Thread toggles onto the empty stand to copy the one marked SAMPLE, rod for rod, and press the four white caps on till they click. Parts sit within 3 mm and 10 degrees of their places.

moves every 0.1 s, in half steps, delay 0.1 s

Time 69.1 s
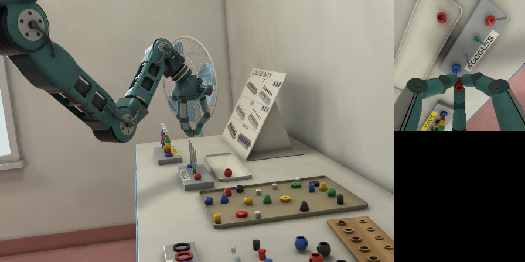C511 R493564588500600500402500482009t500487652i510506652m488507652e448547540

R488500523i491494495m510493494
hold
hold
Rm510493494
Rm510493494
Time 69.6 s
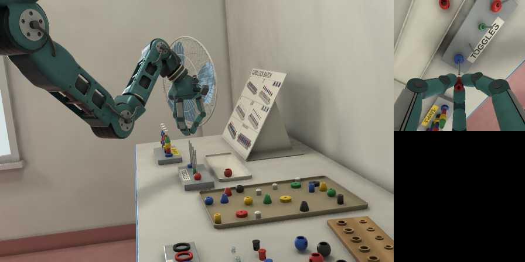C511 R491564592499600500402499481009t500487652i510506652m488507652e446545543

Rm510493494
R501502498501500498500m510493494
R502506496m510493494
R501510498499500497500i491494495m510492494
R501512498m510492494
R498514499m510492494
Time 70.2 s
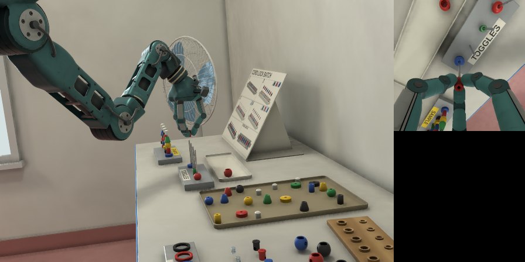C511 R491565592501600500402501481009t500487652i510506652m488507652e446546542

R500516500i491494495m510492494
R500520500m510492494
R500524500i491494495m510492494
R501536498i491494495m510492494
R500550500i491494495m510492494
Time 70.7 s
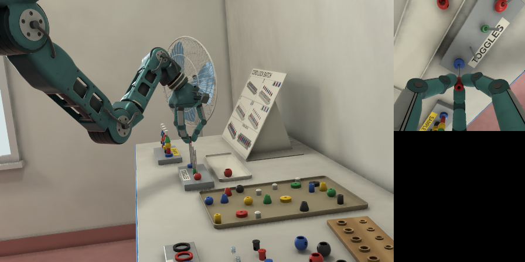C511 R491570592501600500402501481009t500487652i510506652m488507652e445548541

R500562500i491494495m510492494
R500562500i491494495m510492494
R500550500i491494495m510492494
R500534500i491494495m510492494
R500518500i491494495m510492494
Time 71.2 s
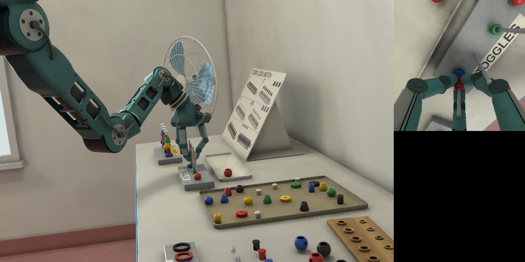C511 R491584592501600500402501481009t500487652i510506652m488507652e442552537

Ri491494495m510492494
R500500500i491494495m510492494
Ri491494495m510492494
Ri491494495m510492493
R500498500t500504498i496497498m505496497
R500494500t500501500i499500500m500500501
R500484500t500499500i501500500m499500500
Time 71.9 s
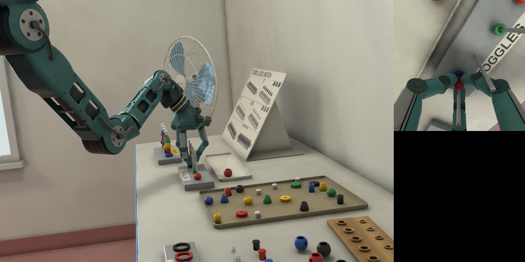C511 R491586592501600500402501481009t500487652i510506652m488507652e442553536

R500472500t500498500i501501500m499501500
R500472500t500498499i502501499m499501499
R500484500t500497500i502501500m498501500
Rt500493500i507504500m494504500
Ri507504500
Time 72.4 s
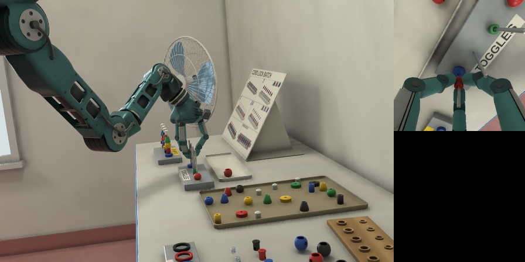C511 R491581592501600500402501481015t500484652i513507652m486508652e443552537

hold
Rt500498500
R500496500
R500486500e499488497
R500468500e499470497
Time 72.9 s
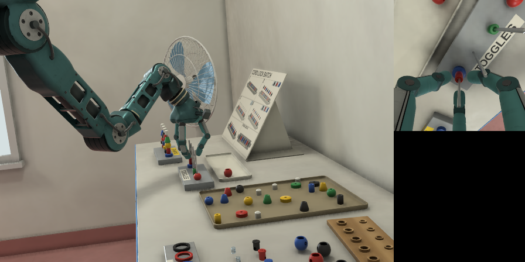C511 R491581592501600500402501481028t500477652i519511652m480511653e443552537

R501454498e499458497
R499444497e502454501
R500448500e502456501
R499456502e500458500
R500460500500500500500e498460499
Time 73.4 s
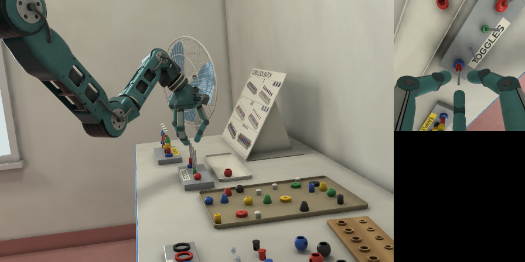C511 R491569592501600500402501481029t500477652i520511652m480511653e443542538

R500460500e499460497
R500460500e499460497
R500460500e498458499
R500460500e499458497
R500468500e497460496
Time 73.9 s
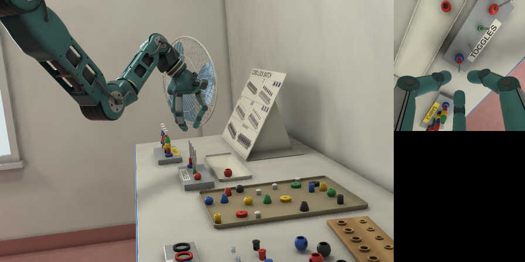C511 R491559592501600500402501481029t500477652i520511652m480511653e443531538

R500482500e497474496
hold
hold
hold
hold
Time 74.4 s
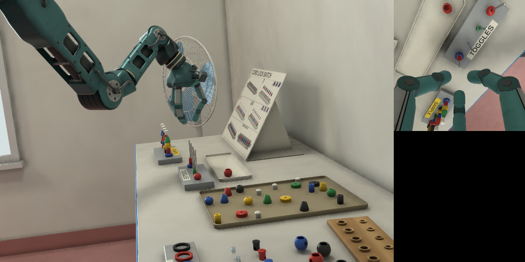C511 R491555592501600500402501481029t500477652i520511652m480511653e443526537

R505500489500508500500
R512502477500516500500
R520506463500526500500
R526508457500532500500
R529508450500538500500
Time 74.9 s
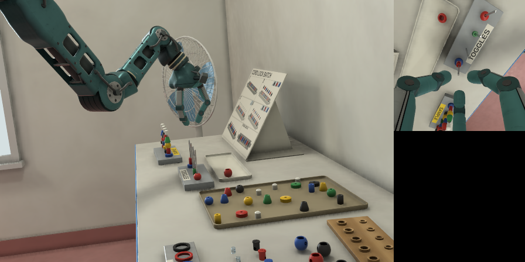C511 R494556587501600500400501494029t500477652i520511652m480511653e443526536

R530508448500538500500
R528508449500538500500
R527508451500538500500
R527508451500538500500
R528510449500538500500
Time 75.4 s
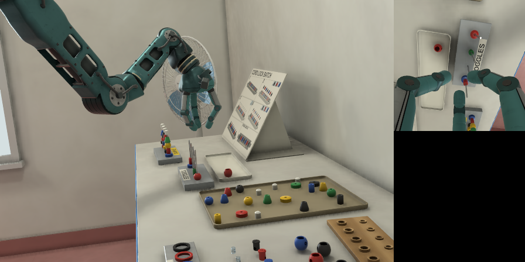C511 R501558574501600501404501528029t500477652i520511652m480511653e446528532

R529512450500540500500
R530512448500540500500
R529514452499538502500
R527518451497538501500
R526524453498538499500
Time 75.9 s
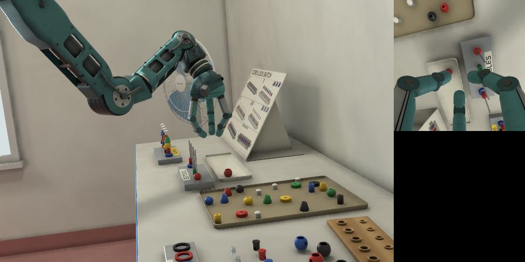C511 R509561561500600501419500559029t500477652i520511652m480511653e450528528

R525528454500538500500
R524534456500538500500
R525536459500538500500
R522542460500538500500
R522542460500538500500
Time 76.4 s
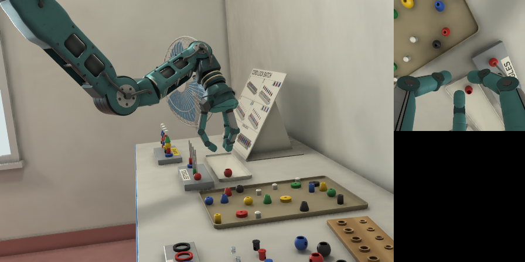C511 R515569549501600500444500583029t500477652i520511652m480511653e455528524

R522544460500538500500
R521542461500538500500
R520540463500536500500
R520538465500534500500
R517530470500528500500
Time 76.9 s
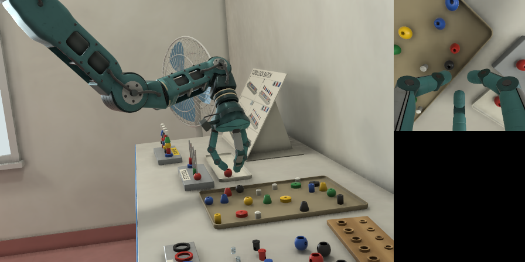C511 R520580540500600500474500596029t500477652i520511652m480511653e460526521

R513520478500522500500
R508510488
hold
hold
hold
R498516499
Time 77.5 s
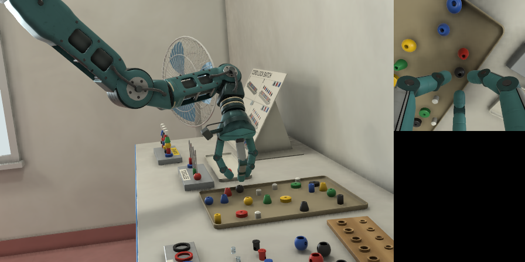C511 R523584536500600500486500599029t500477652i520511652m480511653e463524519

R498532499
R498538499
R499530502
R499522502
R500514500
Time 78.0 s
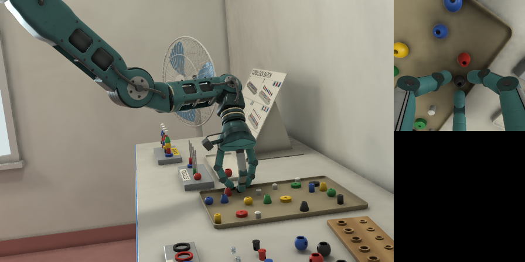C511 R522591536500600500486500599029t500477652i520511652m480511653e464523520

hold
hold
hold
Rt500504500i496498500m505497500
hold
Rt500504500
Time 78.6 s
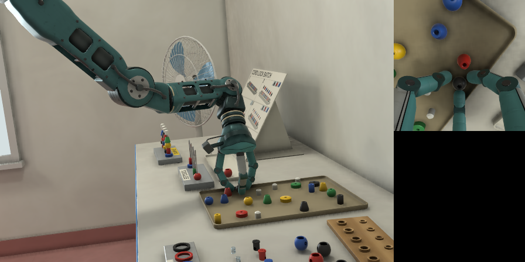C511 R523593536500600500486500599025t500479652i518510652m482510653e464523520

Rt500504500i496498500m505497499
Rt500504500i496498500m505497499
Rt500499500i499500500m501499500
Rt500503498i496498497m505497497
Rt500506497i492495495m509495495
Rt500509496i489494494m511494494
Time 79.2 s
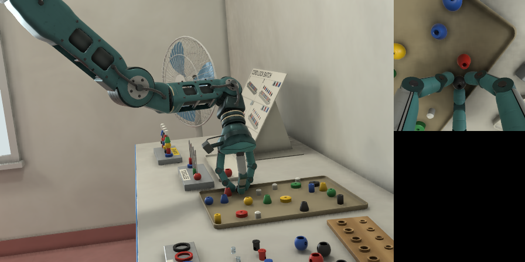C511 R522593536500600500486500599017t500482652i515509652m486508652e464523520

hold
R500492500
R500480500
R498466504500496500500
R495454506500490500500
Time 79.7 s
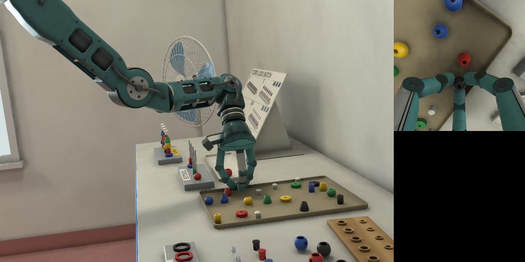C511 R523590536501600500486500599016t500483652i515508652m487508652e464524519

R491448513500480500500
R486450520499470502500
R481456529499464502500
R480462532498462499500
R479464534500462500500
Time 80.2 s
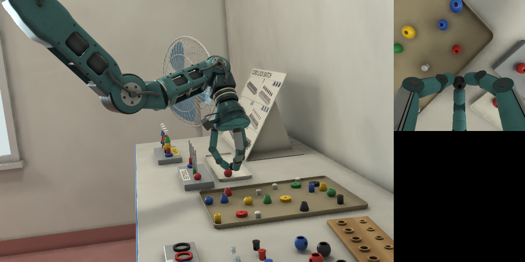C511 R519578541500600500464500593016t500483652i515508652m487508652e459527520

R477464533500462500500
R477464533500462500500
R476466535500462500500
R478468536500462500500
R475474537500462500500
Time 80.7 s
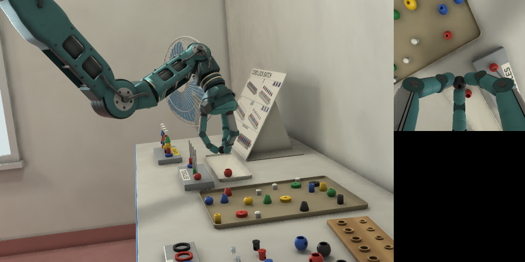C511 R513569549501600500435500576016t500483652i515508652m487508652e453529522

R474478539500462500500
R474482539500462500500
R474486539502462501500
R473492540502462501500
R473496540500464500500
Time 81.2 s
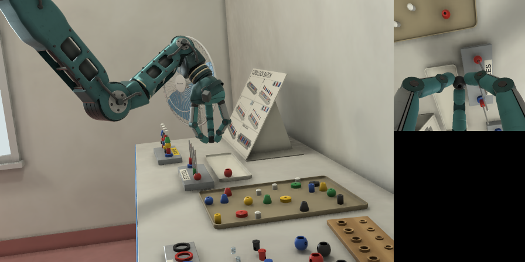C511 R507564559501600500413500549016t500483652i515508652m487508652e449531524

R472500542500462500500
R472500542500462500500
R472500542502462501500i491493496
R473500540502462501500i491493496
R474502539500464500500i491493496
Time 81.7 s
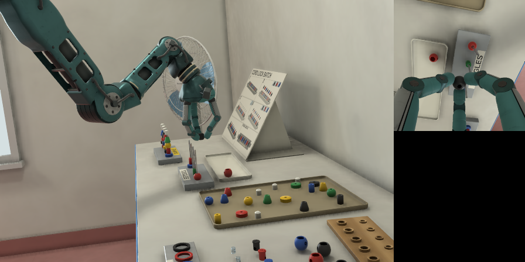C511 R500564570500600500402500518016t500483652i515508652m487508652e444532526

R473502540500464500500i491493495
R474500539500466500500i491493495
R478500531502470501500i491493495
R484500523502478501500i491493495
R490500515502486501500i491493495
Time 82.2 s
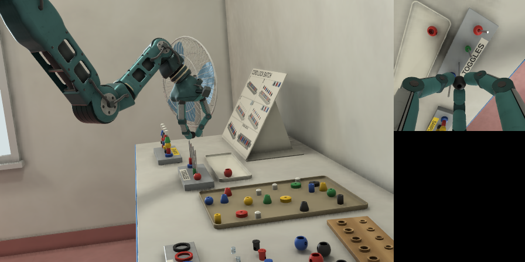C511 R494564579500600500401500489016t500483652i515508652m487508652e441532528

Ri491493495m509494495
Ri491493495m509494495
Ri491493495m509494495
Ri491493495m509494495
R500506500498498499500i491493495m509494495
R500516500496494498500i491493495m509494495
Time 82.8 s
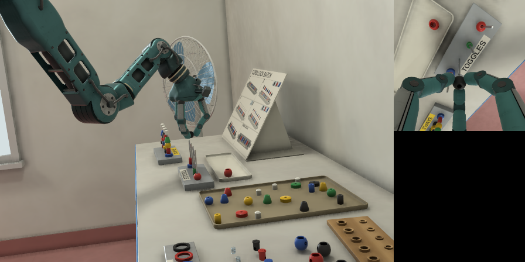C511 R493564581500600501401500484016t500483652i514508652m487508652e441532528

R499522502i491493495m509494495
R500520500498496499500i491493495m509494495
R500518500i491493495m509494495
R500520500i491493494m509494495
R500528500i491492494m509494495
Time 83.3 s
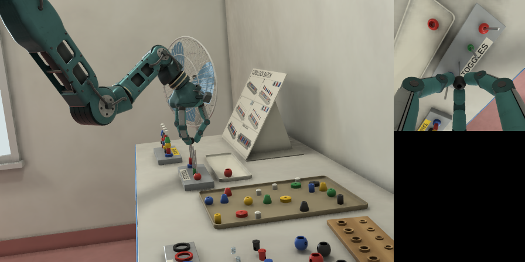C511 R493569581501600499402500481016t500483652i514508652m487508652e440533527

R500538500i491493495m509494495
R500550500i491493495m509494495
R498560499i491493495m509494495
R498560499i491492495m509494495
R500552500i491492495m509494495
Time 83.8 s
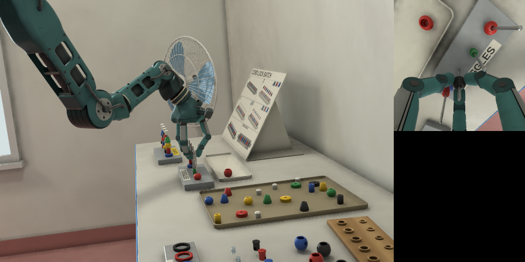C511 R493581581501600498402500481016t500483652i514508652m487508652e438535525

R500540500i491492495m509494495
R501526498i491492495m509494495
R501514498i491492495m509494495
Ri491492495m509494495
Ri491492495m509494495
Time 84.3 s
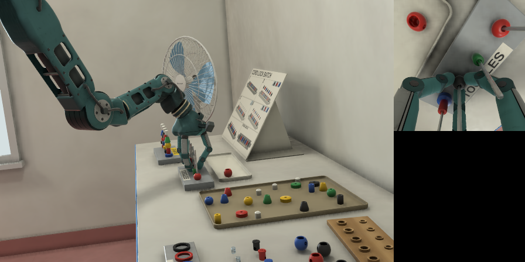C511 R493588581501600499402501481016t500483652i514508652m487508652e438535524

Ri491492495m509494495
R500500500i491492495m509494495
R500498500t500504499i496496498m505497498
R500492500t500499500i499500500m501500500
R500476500i501500500m499500500
R500456500t500498500i501501500m499501500
R500434500i502501499m498501499
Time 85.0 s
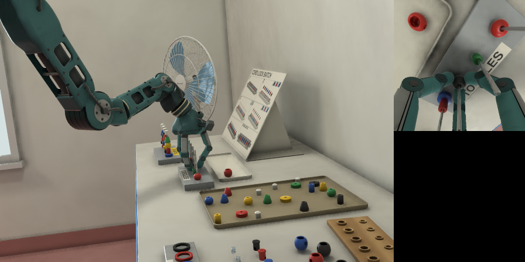C511 R493587581501600499402501481019t500481652i515509652m486508653e438535524

R500416500t500497500i502501500m498501500
R500416500t500494500i505503500m494504500
R500432500t500495500
R507456490500504500500m495503500
R522478473500508500500i502501500
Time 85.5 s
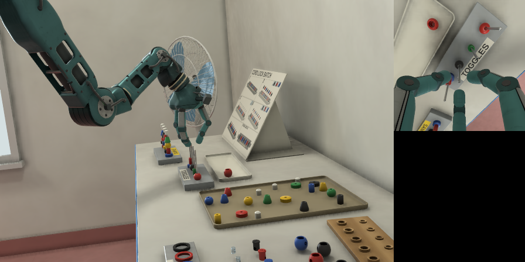C511 R493568581501600499402501481030t500476652i520511652m481511652e440533527

R540490451500512500500
R554494431499516502500
R565496418499520502500
R570500412500522500500
R571508410501522498500
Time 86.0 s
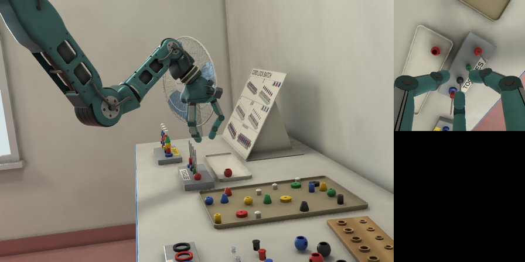C511 R503564567500600499400500492033t500475652i522512652m478513652e444533522

R569516411500522500500
R568524413500522500500
R569530416500522500500
R569534416500520500500
R567536415501518498500
